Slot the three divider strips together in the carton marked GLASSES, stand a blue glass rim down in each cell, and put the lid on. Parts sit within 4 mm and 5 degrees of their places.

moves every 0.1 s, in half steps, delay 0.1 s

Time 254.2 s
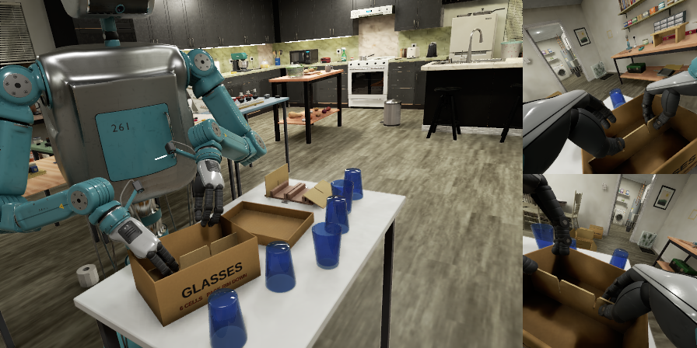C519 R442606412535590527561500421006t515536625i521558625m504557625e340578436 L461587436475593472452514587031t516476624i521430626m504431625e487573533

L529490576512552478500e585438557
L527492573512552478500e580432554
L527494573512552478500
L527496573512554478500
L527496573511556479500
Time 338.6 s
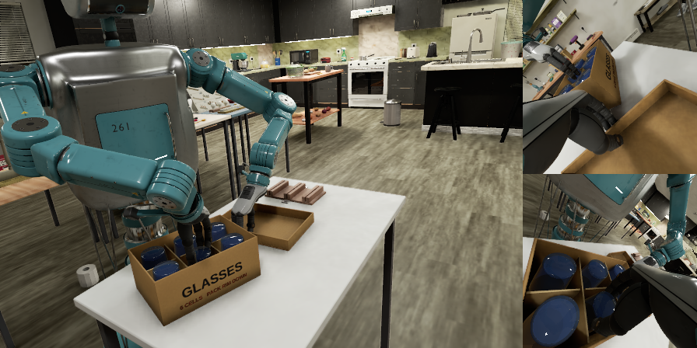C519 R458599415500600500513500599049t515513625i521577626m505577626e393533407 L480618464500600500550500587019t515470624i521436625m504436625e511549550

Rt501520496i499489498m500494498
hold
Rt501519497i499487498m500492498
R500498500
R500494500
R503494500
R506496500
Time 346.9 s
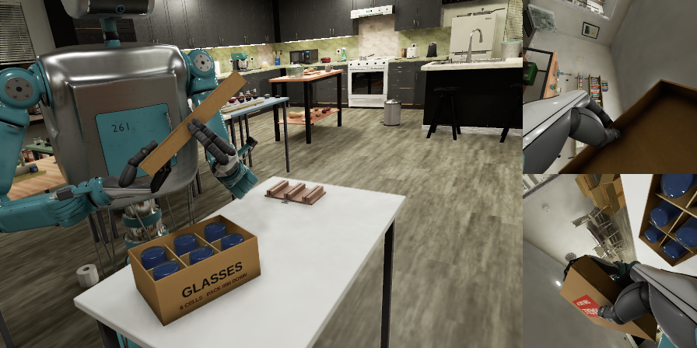C519 R442545427557421523580559508004t515535625i521555626m504553626e327576439 L468530413446418479464500593000t515459624i517447625m505446625e463579513

Rt501511497i500495498m500496498
Rt502519493i499491496m500494497
Rt502524490i499487494m501492495 Li498514493
Rm501491495
hold
hold
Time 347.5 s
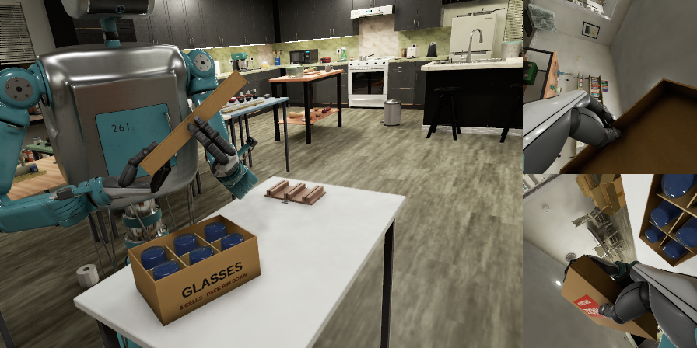C519 R443545427557421523580559508000t516537624i523551624m504552625e327576439 L468530413446418479464500593000t516460624i522447625m505447625e463579513

hold
L501500501t501488496i499507497m500504498
Lt501500500i501500500m500501500
L503502500t500501500i500499500m500499500
Lt500502500i500499500m500499500
L500500500t500501500i499498500m500498500
Lt500502500i500497500m500497500
Lt500508500i500491500m500492500
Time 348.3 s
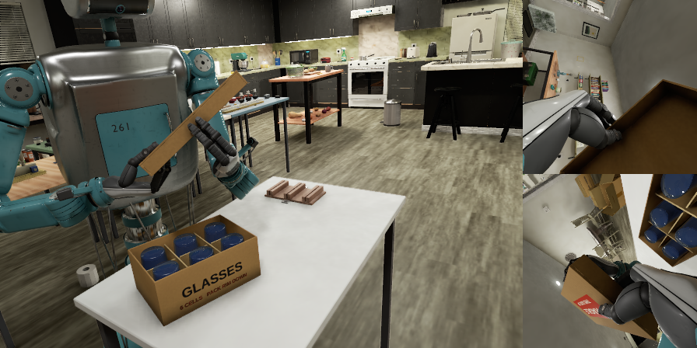C519 R442545427557421524580560508000t516537624i523551624m504552625e327576439 L468531413446418479464500593003t516463625i523445626m505445625e463579514

L501504501t500509500i499491500m500491500
L513520505
R499498499 L525538510t499503500
R491496487497498503500 L536544516
R478494474495494507500 L544536525
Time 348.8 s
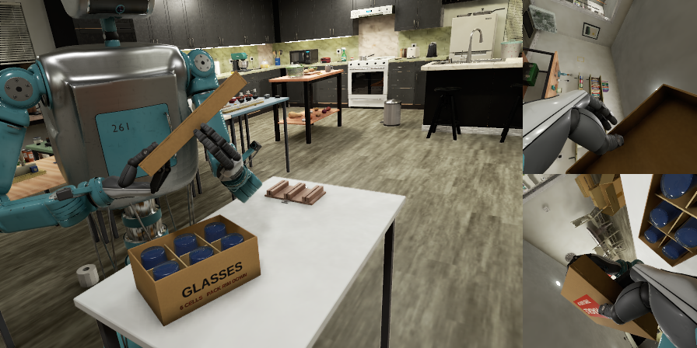C519 R442545427557421524580560508000t516537624i523551624m504552625e326575438 L471536415446418479464500593022t515471625i522435626m505435625e464579515

R472502463497492511500 L561516539
R469514460497490514500 L574500554
R467530455494486517500 L567498552
R464544452492484521500 L549504542e528498531
R465558453492482524500 L525506521
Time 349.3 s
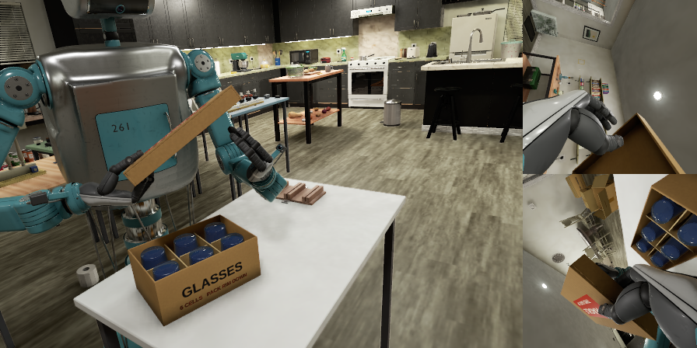C519 R435548418563429532572568511000t516537624i523551624m504552625e320568430 L486539425446418479464500593022t515472625i522435626m505435626e471579522

R468564459490482525500 L510502507
R470568462489482524500e502472463
R473570465489482524500
R479572468492482524500 L499500499
R483572472492484524500
